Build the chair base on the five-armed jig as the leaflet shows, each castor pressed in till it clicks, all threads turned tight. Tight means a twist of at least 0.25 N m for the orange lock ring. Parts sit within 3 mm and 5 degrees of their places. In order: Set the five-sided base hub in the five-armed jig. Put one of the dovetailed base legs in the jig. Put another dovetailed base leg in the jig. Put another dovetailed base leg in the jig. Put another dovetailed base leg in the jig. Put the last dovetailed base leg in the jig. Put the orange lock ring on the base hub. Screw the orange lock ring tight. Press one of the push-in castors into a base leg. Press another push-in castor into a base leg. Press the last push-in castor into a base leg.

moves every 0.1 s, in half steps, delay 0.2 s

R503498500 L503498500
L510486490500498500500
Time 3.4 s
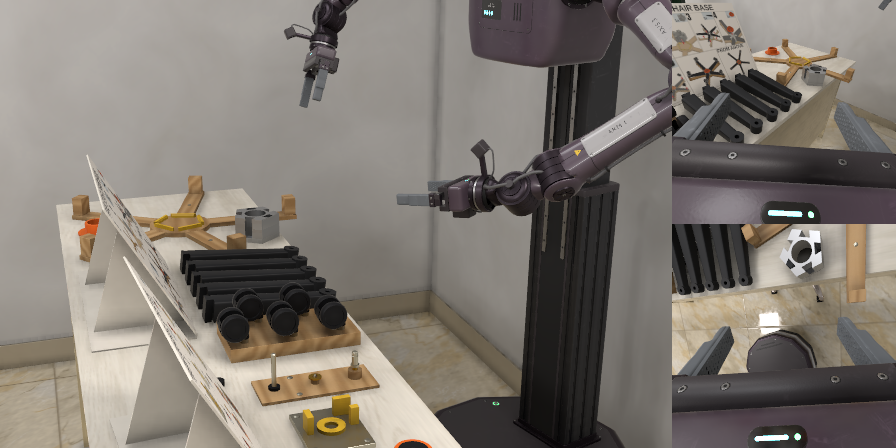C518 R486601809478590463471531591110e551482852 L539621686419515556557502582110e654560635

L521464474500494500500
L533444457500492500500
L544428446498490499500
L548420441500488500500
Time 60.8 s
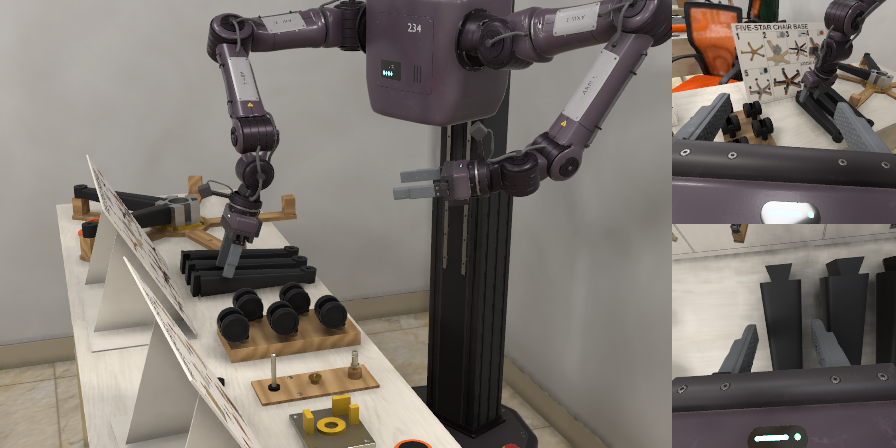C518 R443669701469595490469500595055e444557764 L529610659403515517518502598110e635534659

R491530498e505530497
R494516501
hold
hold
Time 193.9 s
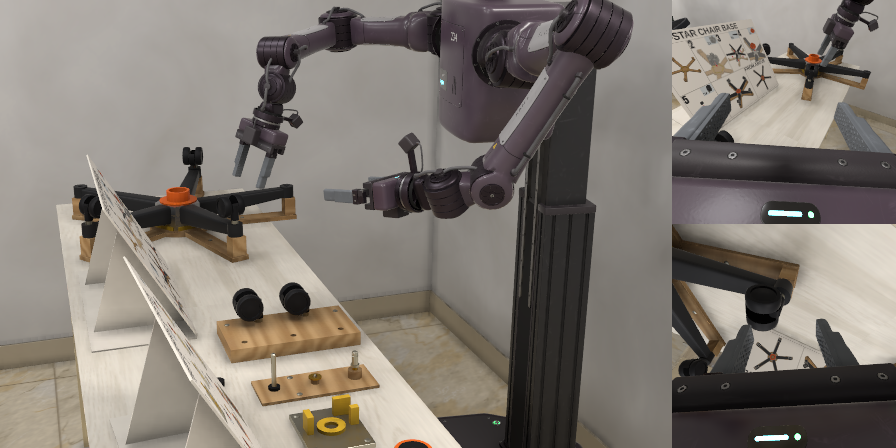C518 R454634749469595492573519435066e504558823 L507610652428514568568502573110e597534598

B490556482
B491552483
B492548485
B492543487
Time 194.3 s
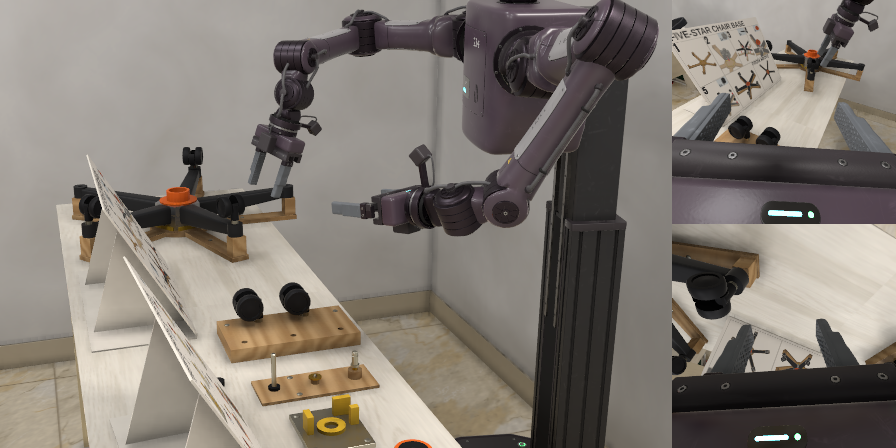C518 R463634732468595494569519431066e518558802 L511610632432515572572502569110e597534573

B493537488
B495531490
B496524492
B497518495
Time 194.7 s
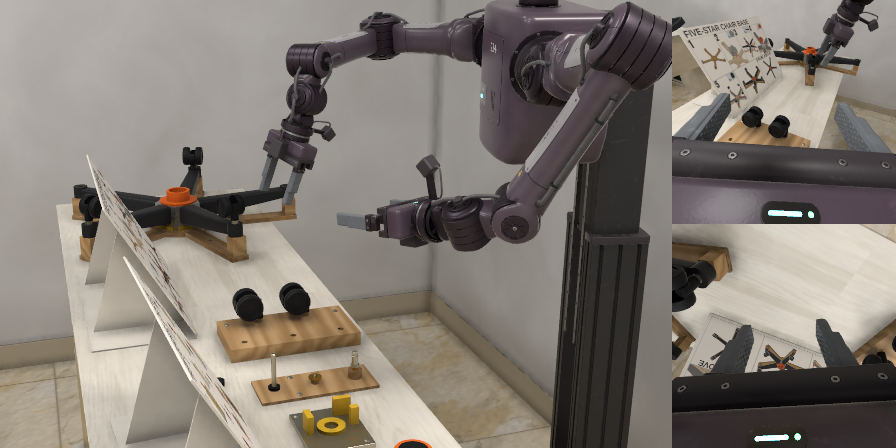C518 R469634719468595496567519428066e528558787 L514610618435514574575502566110e597534554

B498511497
hold
hold
hold
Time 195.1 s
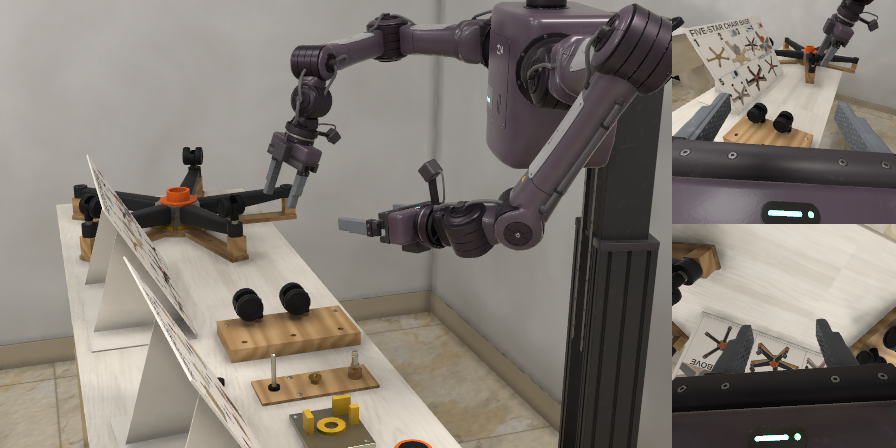C518 R471634714468595496565519427066e532558780 L514610612436514575576502565110e597534546

hold
hold
hold
hold
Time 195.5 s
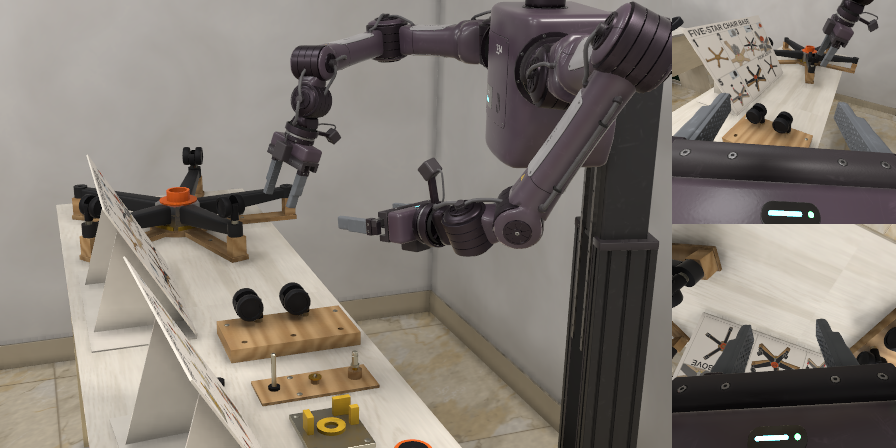C518 R471634715468595496566519427066e532558780 L514610613436515575576502565110e597534546

hold
hold
R501502477496504499500
R499506448493510499500
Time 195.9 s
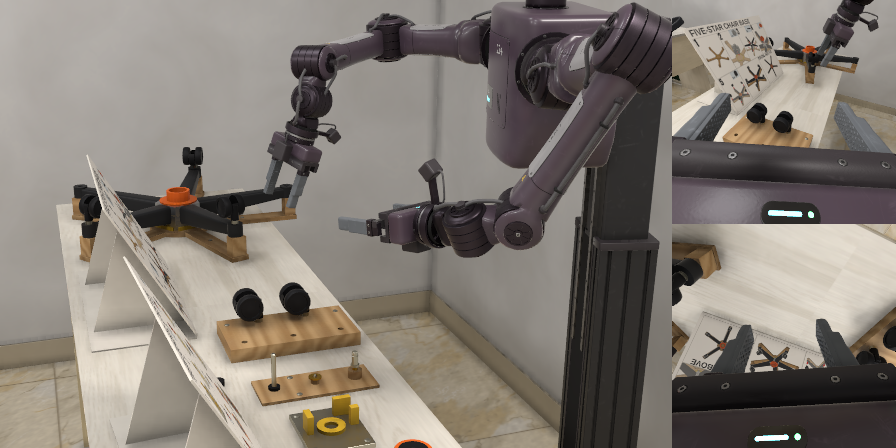C518 R471634715468595496566519427066e532558780 L514610613436515575576502565110e597534546

R497508415490514500500
R496510394486518499500
R498514385484522497500
R501514382486522499500e458514412
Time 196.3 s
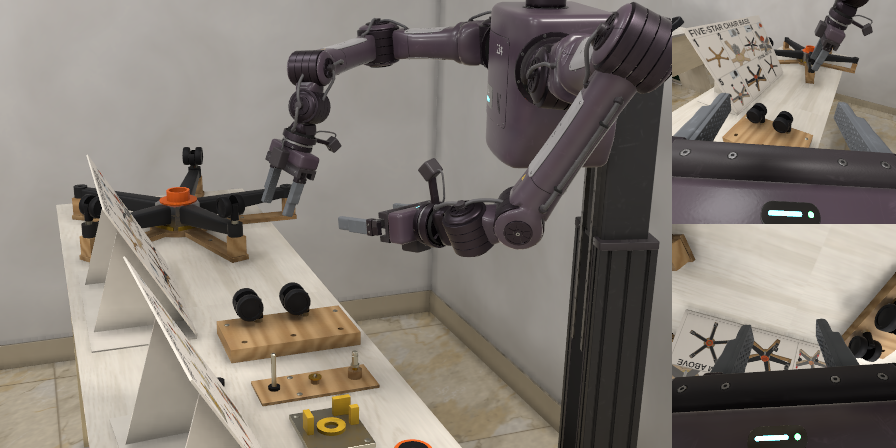C518 R470635701468595492559513421066e526560773 L514610613436515575576502565110e597534546

R502512383487522497500
R502510383488522498500
R503514386492522501500
R502516393494522501500
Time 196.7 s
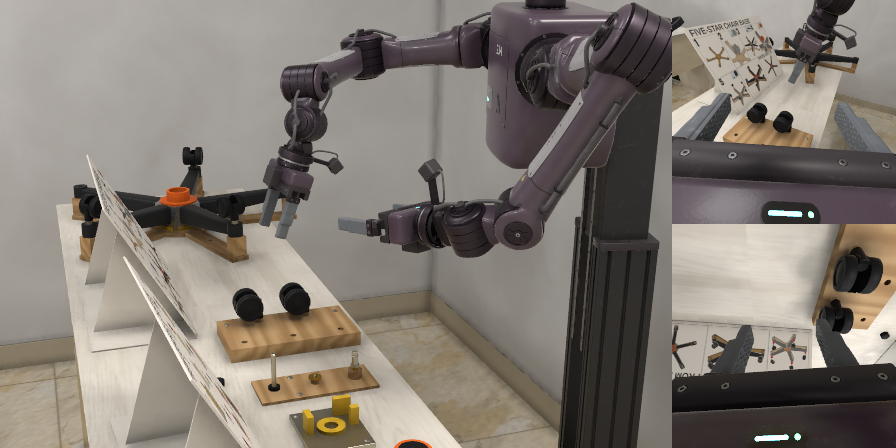C518 R470639674469594488544503410066e517564754 L514610613436515575576502565110e597534546

R499530416496516502500
R491542444497510503500
R487542474499506502500e504514457
R489532494e502504478
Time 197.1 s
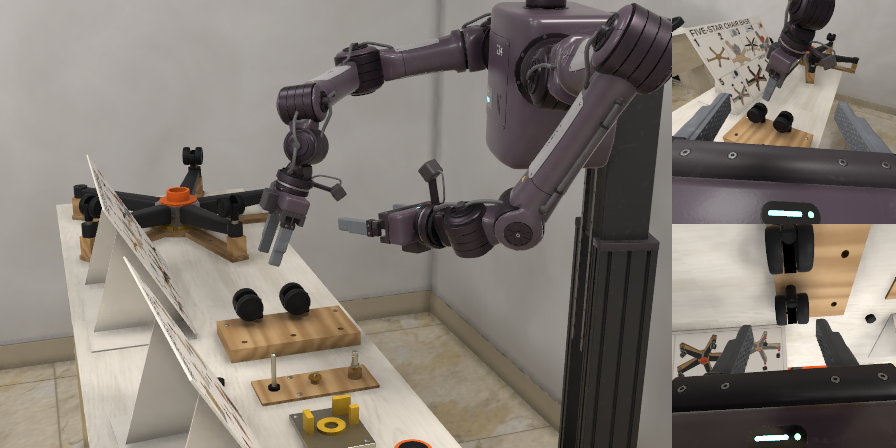C518 R469645652467594490531500405066e514568731 L514610612436514575576502565110e597534546

R494514501e502504491
R500502503
hold
hold
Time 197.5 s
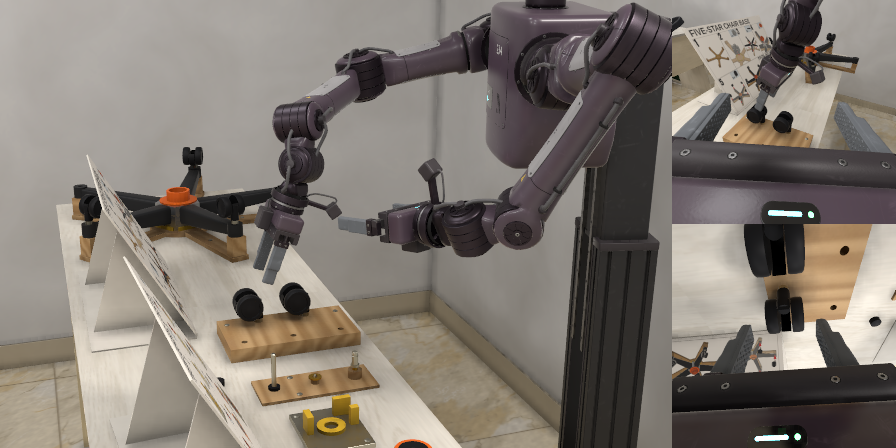C518 R467651650466594490530500404066e515571726 L514610613436515575576502565110e597534546

R494516501
R488536498
R487544497
R485544496500498500500
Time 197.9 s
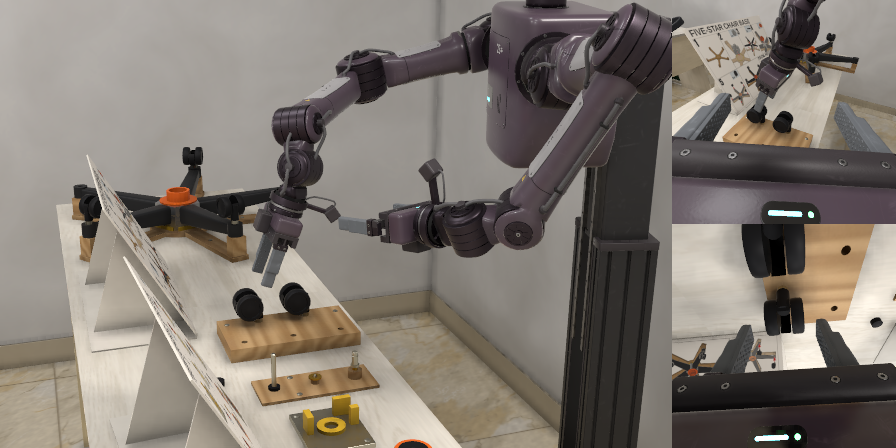C518 R466654650466594490530500404066e515571725 L514610613436515575576502565110e597534546

R484546497
R484546497
R487542497
R490534497499498502500
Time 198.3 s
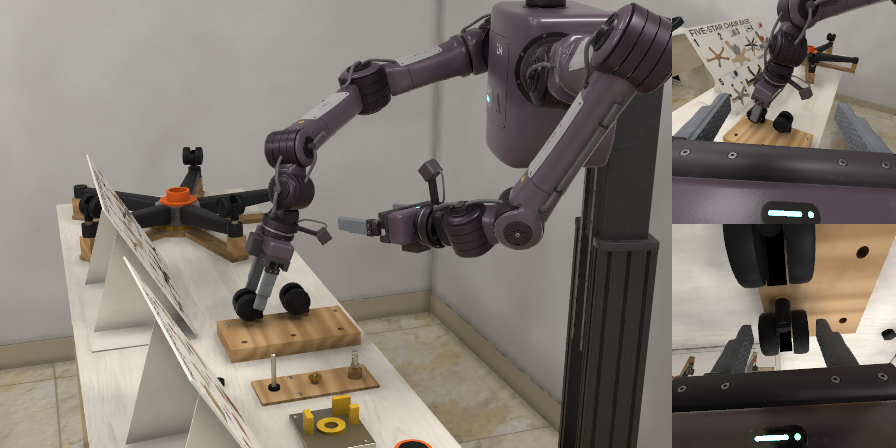C518 R462666648467594490530500405066e517577719 L514610613436515575576502565110e597534546

R496518499
R499504502
hold
R503498503500500500472
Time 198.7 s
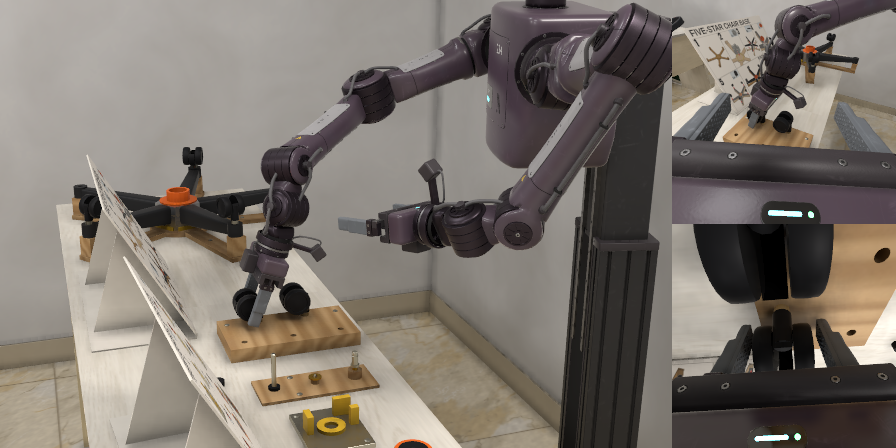C518 R460671647467594489531500405066e519580716 L514610613436515575576502565110e597534546

hold
hold
hold
hold
hold
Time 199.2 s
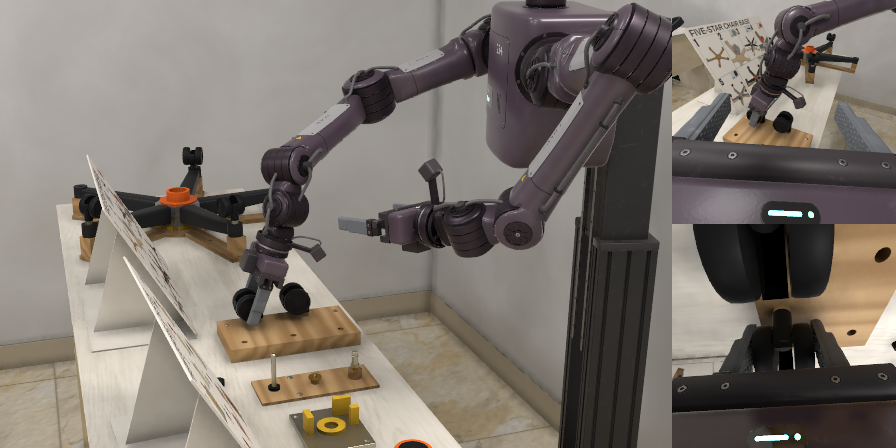C518 R460671648467594489531500405050e519580716 L514610613436515575576502565110e597534546

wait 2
R503476503
R502454504
R501436508e487466516
R499428520e485462524
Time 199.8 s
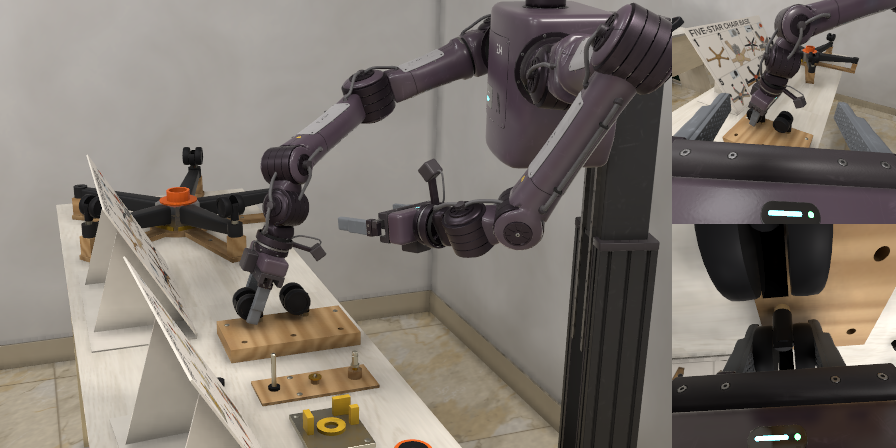C518 R460669647467594489531500405050e518579717 L514610613436515575576502565110e597534546

R496436549e485466547
R493448575
R489458599
R486462615503502500500
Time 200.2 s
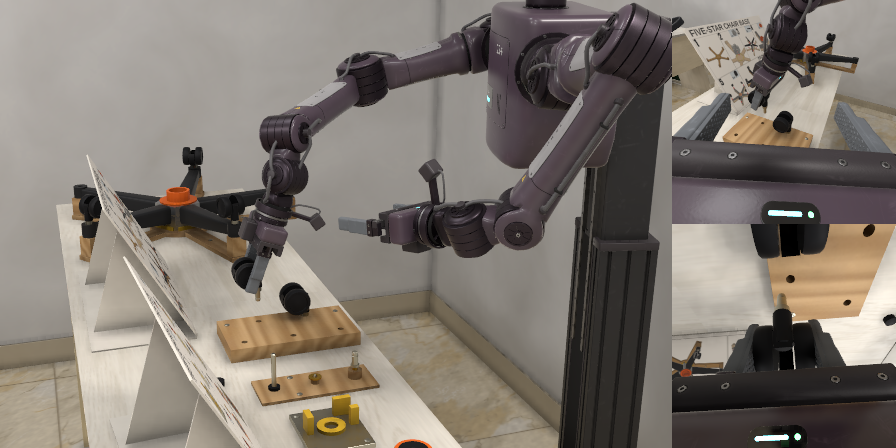C518 R459655653466594489531501405050e515571725 L514610612436514575576502565110e597534546

R487466621
R491470619503500500500e516480588
R492474620503500500500e523478589
R494476621504500501500e528480582
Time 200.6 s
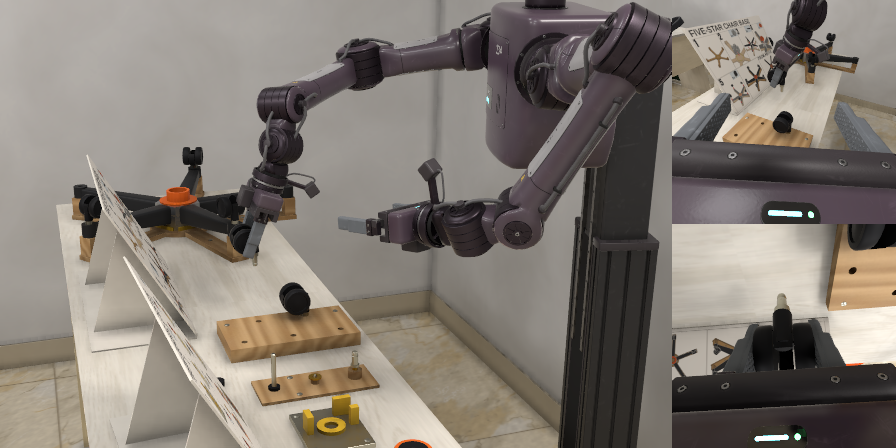C518 R456647676466594491530501405050e516567747 L514610613436515575576502565110e597534546

R497482624504502501500e534482579
R497486627506502499500
R500490627
R501490625504500501500
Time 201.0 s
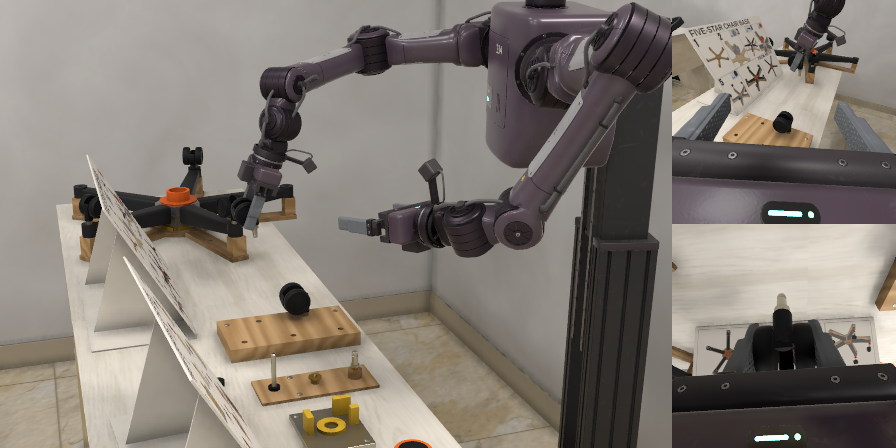C518 R455642703466594493530504405050e522563766 L514610613436515575576502565110e597534546

R504494625506502499500
R505496623506502499500
R507498624506500499500e544490544
R507498624504502501500e547486544
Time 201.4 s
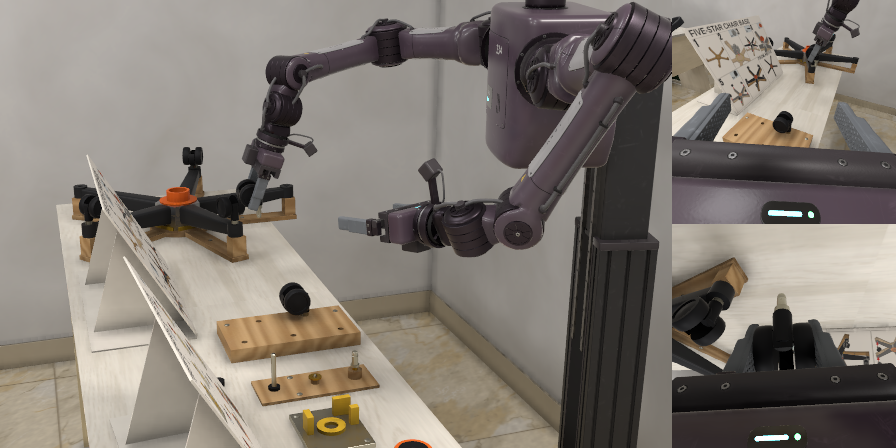C518 R455640731466594497529507405050e533561781 L514610613436515575576502565110e597534546

R510498624504502501500
R511498623
R511496623
R514498622
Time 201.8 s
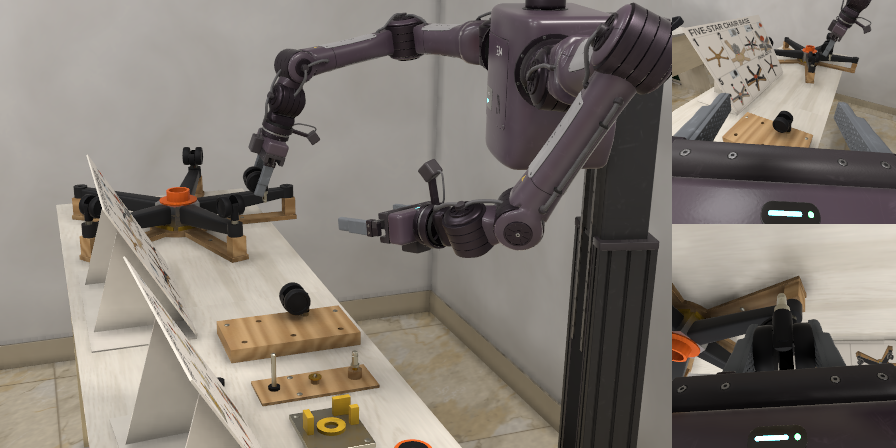C518 R456640759466594501529511405050e544559791 L514610613436515575576502565110e597534546

R515498621497500503500
R518498620496500502500e536492516
R521496620493500502500e524492512
R522494616490498502500e515498507
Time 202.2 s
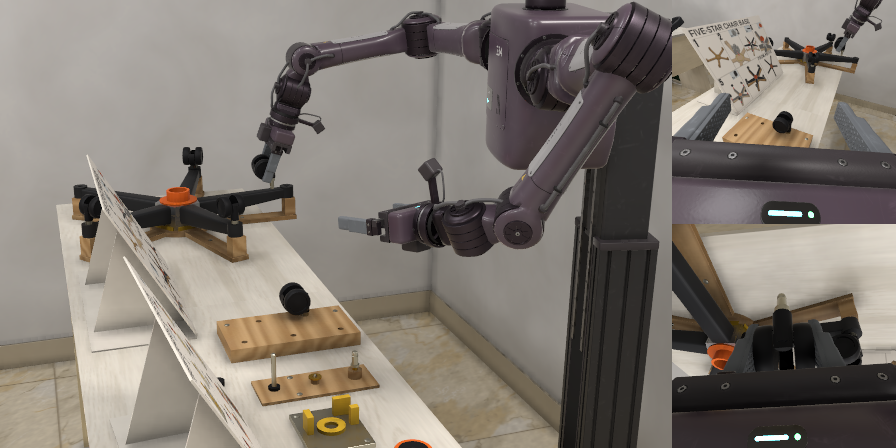C518 R459640786466594500529510405050e554559798 L514610613436515575576502565110e597534546

R525498615490498502500e503500503
R522500609490500502500
R519514588493500502500
R515532561496500502500
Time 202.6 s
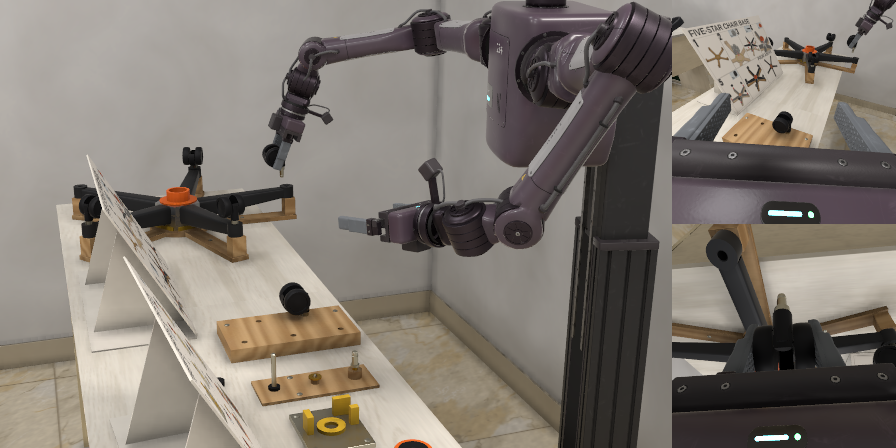C518 R463640813465593493530504405050e558558800 L514610613436515575576502565110e597534546

R508536532
R504532511500500500500
R504516501
R503502497
